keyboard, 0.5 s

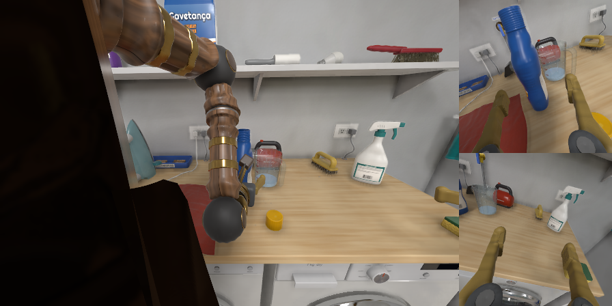R 461 183 243, -2 24 97, 100 0 2, 100. L 36 233 403, 23 18 96, 97 1 -23, 100. Camera 373, -1 35 94, 100 1 0

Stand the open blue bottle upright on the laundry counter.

L> d1 r6 s9 i1 q2
